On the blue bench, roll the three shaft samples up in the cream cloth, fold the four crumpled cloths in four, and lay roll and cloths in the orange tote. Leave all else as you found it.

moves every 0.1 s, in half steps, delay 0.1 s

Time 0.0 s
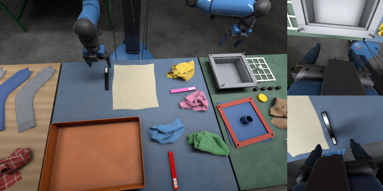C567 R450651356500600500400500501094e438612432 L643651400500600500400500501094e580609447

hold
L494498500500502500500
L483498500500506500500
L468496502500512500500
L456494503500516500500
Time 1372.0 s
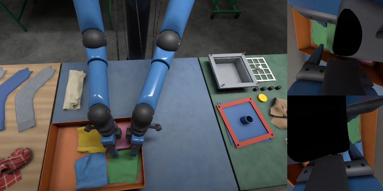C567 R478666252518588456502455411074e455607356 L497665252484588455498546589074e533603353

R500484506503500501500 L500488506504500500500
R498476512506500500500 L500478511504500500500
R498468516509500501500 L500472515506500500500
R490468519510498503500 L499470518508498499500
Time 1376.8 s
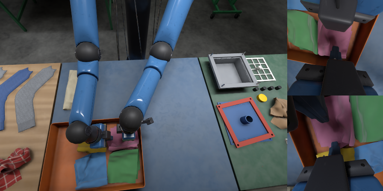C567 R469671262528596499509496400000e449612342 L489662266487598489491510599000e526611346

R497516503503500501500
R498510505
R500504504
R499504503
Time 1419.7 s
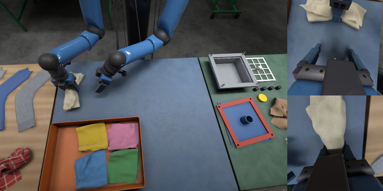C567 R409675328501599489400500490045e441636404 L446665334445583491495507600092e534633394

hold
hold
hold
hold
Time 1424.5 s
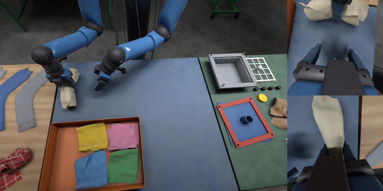C567 R409665328501599490400500490044e440630403 L446658334445583491495507600092e534627394

hold
R500496500 L502498499
R499494498 L506496498
R500488496 L510494494497498499500
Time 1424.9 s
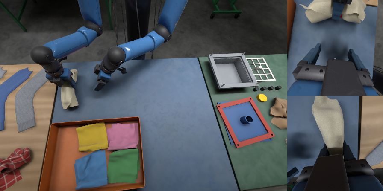C567 R409665328501599490400500490044e440630403 L446658334445583491495507600092e534627394

R502482495498500501497 L516492491497498497500
R501476493 L522488489497500497500
R502472488497500499500 L526482485496500495500
R503468480496500500500 L533478480493500494500
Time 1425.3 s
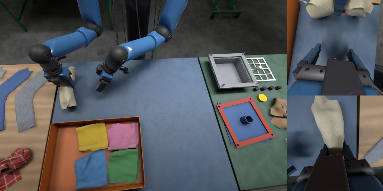C567 R409661326501599489400500490044e440630402 L450656332446584489494510599092e535627394

R502466473 L538476476493500494500
R504466466497500499500 L540476475493498494500
R504470462497500499500 L540474475493498494500
R503474460497500499500 L542476475493500492500
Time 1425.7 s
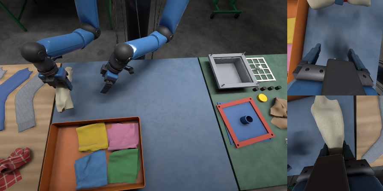C567 R410654320501599486400500490044e438629396 L458651327450585484494515599092e536627394

R503478458 L542474475493500492500
R504482457498500501497 L540474475493498494500
R504486455 L542474475493498494500
R504488455 L542474475493500494500
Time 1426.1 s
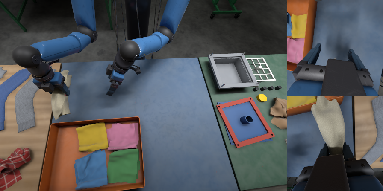C567 R410650311501599485400500490044e435626388 L467645321455587479494521598092e538627392

R505490453 L541476473493498494500
R505492453497500499497 L540478471493498494500
R503492454497500499497 L540478471493500494500
R504492455500500500497 L539478469494498496500
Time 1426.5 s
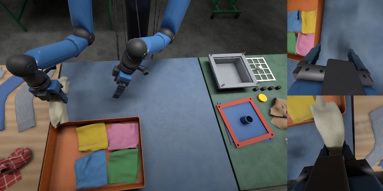C567 R411648300502599484400500490043e434623379 L476640315458587474495526596092e538626390

R504492455500500500497 L539478469494498496500
R505492453 L539478469494498496497
R505492453 L541480468496498495500
R504492455498498501497 L541480468496498495500
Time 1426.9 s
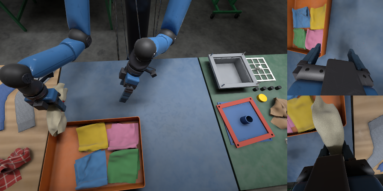C567 R412647290502599485400500490043e432619371 L485635308461587470494530595092e539626387

R504492455498498501497 L539480469494498496500
R504490455500500500497 L540480471494498496500
R505490453500500500497 L540478471494498496500
R506492455500500500497 L539478469494498496500
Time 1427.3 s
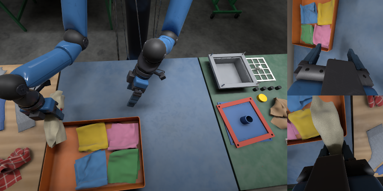C567 R413645280502599485401500490043e431614363 L494631301464587466494534594089e540625383

R506492455498500501497 L541480468496500495500
R506490455 L541480468496500495500
R506490455500500500497 L539478469494498496500
R506492455 L539480469494498496497
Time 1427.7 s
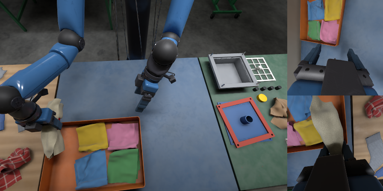C567 R414644269502599484401500489043e431607355 L503626294467587463495538593089e542623378

R507492454498500501497 L539480469494498496497
R506490455 L539478469494498496497
R506490455 L540478471494498496500
R506490455 L540478471494498496500
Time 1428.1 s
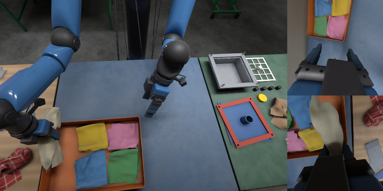C567 R415642259502599484401500489043e431599346 L512622287470586459495542591086e543621373

R506490455500498500497 L539478469496498495500
R506492457500498500497 L537480470496498495500
R506492461 L533482474
R504492468 L529486480495500498500
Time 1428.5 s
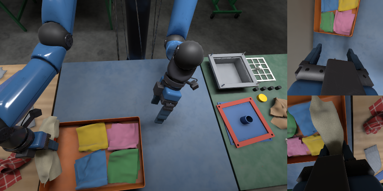C567 R417641248502599485401500488043e431584336 L521617280474586456495545589086e546618367

R503492475498500501497 L522488485
R502494484498500501497 L517490489497498499500
R500496489500500500497 L512492493
R500498494 L505496496499500498500
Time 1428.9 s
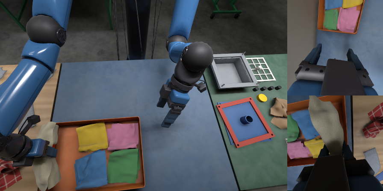C567 R417640244502599485401500488043e431577332 L525615277475585454495547588086e547617365

R501496497500500500497 L502498499
R500498500498500501497 L500498500
R500498500498500501497
R501500502500500500497
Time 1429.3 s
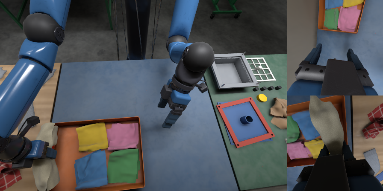C567 R417640244502599484401500488043e430575331 L525615277475585454496547588086e547617365

R501498502500500500497
R500498500500500500497
R500498500500500500497
R500498500
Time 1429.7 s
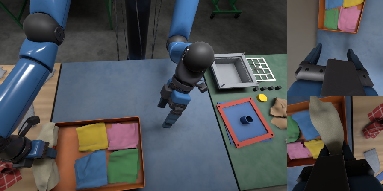C567 R417640244502599485401500488043e431575331 L525615277475585454496547588086e547617365

R501500502500500500497
R500498500500500500497
R500498500500500500497
R500498500500500500497
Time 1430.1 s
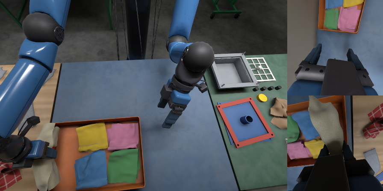C567 R417640244502599485401500488043e430575331 L525615277475585454496547588086e547617365

hold
R501498502500500500497
R499498503500500500497
R498498501500500500497
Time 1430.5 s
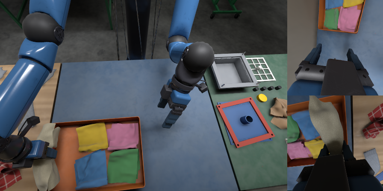C567 R417640244502599485401500488043e430575331 L525615277475585454496547588086e547617365

R500498500500500500497
hold
R500498500500500500497
R500498500
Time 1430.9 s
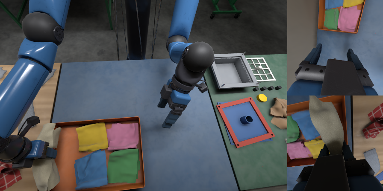C567 R417640244502599485401500488043e430574331 L525615277475585454496547588086e547617365

hold
hold
hold
hold
hold
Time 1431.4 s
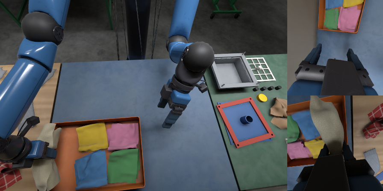C567 R417640244502599485401500488043e430574331 L525615277475585454496547588086e547617365

hold
hold
hold
hold
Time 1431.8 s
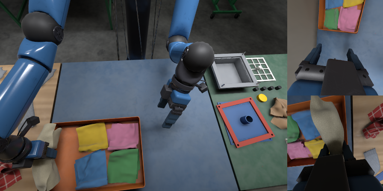C567 R417640244502599485401500488043e430574331 L525615277475585454496547588086e547617365

hold
hold
hold
hold
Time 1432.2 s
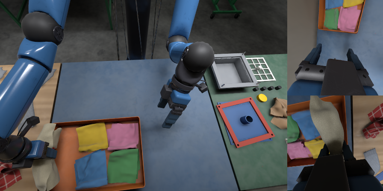C567 R417640244502599485401500488043e430574331 L525615277475585454496547588086e547617365

hold
hold
hold
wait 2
R501498502500502500500
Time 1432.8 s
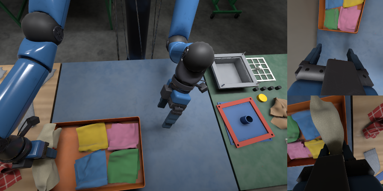C567 R417640244502599485401500488043e430574331 L525615277475585454496547588086e547617365

R501500502498504501500
R503500501498508501500
R503502503500508500500
R503500503500506500500
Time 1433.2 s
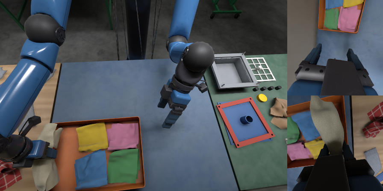C567 R418640244501599484400500493043e431576332 L525615277475585454496547588086e547617365

R503500501500504500500
hold
R502498499500502500500
hold
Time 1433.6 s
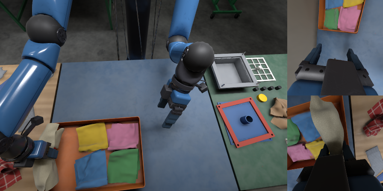C567 R418640244500599484400500495043e431576332 L525615277475585454496547588086e547617365

hold
hold
R499500503 L501502502
R499510503e498512501 L501510502e501512502
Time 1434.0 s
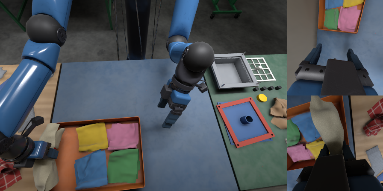C567 R418640244500599484400500496043e431576332 L525615277475585454496547588086e547617365

R500524500e499524498 L500524500e500526500
R500538500e499536498 L500538500e500540500
R500548500e499538498 L500548500e500544504
R500548500e499536498 L500548500e500544506
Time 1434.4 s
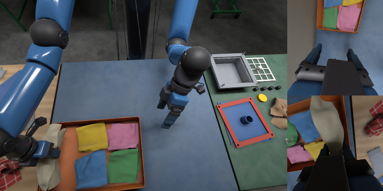C567 R418647244500599485400500496043e431583332 L525622277475585454495547588086e547624366

R500538500e499536498 L500542500e501540502
R501536502e500538500 L501538502e501540502
R501534502e500538500 L501534502e500538500
R500534500e500538500 L501534502e500538500
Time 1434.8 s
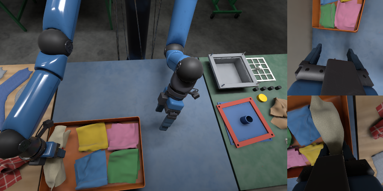C567 R418657244500599484400500496043e431591332 L525631277475585453495547588086e547633366

R500536500e500538500 L500536500e500540500
R500538500e500538500 L500538500e500540500
R500536500e500540500 L500536500e500540500
R500532500e500542500 L499534503e499540498
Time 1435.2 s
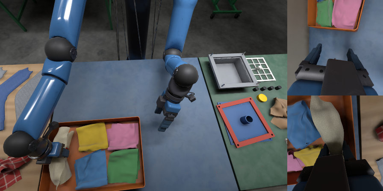C567 R418664244500599484400500496043e431598332 L525639277475585454495547588086e547639366

R501526502e501544502 L499528503e500538494
R501514502e500528500 L500514500e500522496
R500502500e500508500
hold
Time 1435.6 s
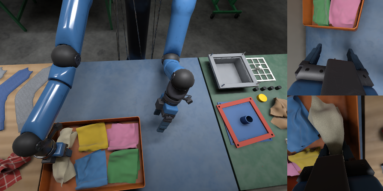C567 R418670244500599485400500496043e431606332 L525645277475585454496547588086e547646365

hold
hold
hold
hold
hold
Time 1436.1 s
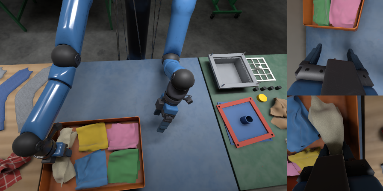C567 R418670244500599484400500496043e431606332 L525645277475585454496547588086e547646365

hold
hold
hold
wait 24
R500502500
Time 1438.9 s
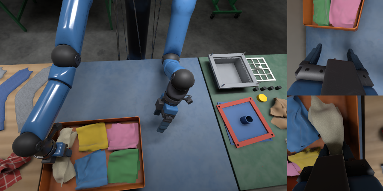C567 R418670244500599484400500496043e431606332 L525645277475585454496547588086e547646365

R500506500
R498510501
R498510501
R498510501
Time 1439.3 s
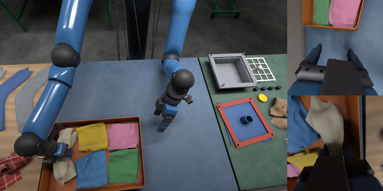C567 R418671244500599484400500496043e431605332 L525645277475585454496547588086e547646365

R499512503
R499512503
R499514503
R498514501502500499500
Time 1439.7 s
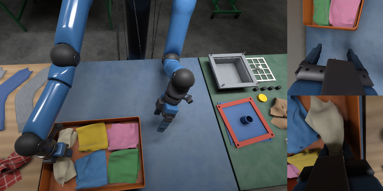C567 R418672244500599484400500496043e431605331 L525644277475585453495547588086e547646365

hold
hold
hold
hold
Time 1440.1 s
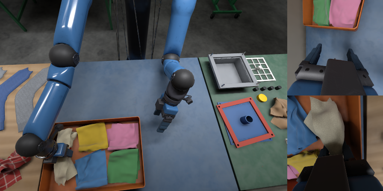C567 R418673244501599484400500496044e431604331 L525645277475585454496547588086e547646365

hold
hold
R501500502500500500510
R501500502500500500506
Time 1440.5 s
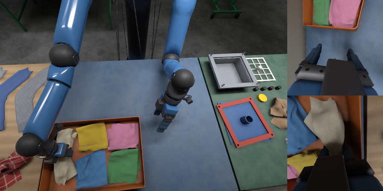C567 R418673244501599484400500496044e431604331 L525645277475585454496547588086e547646365

hold
hold
R500500500500500500506
R502498499
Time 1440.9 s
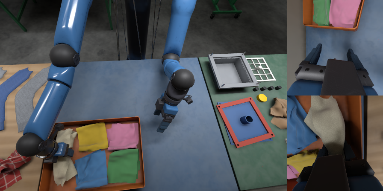C567 R418674244501599484400500496050e431604331 L525645277475585454496547588086e547646365

R503498501500500500515
R505498502
R505500502500500500513
R507500501
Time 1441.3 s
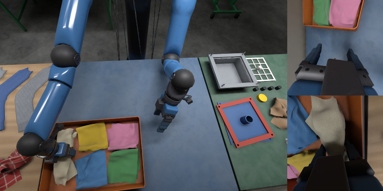C567 R418674244501599484400500496074e431605332 L525645277475585454496547588086e547646365

R506498500
R504498500
hold
hold
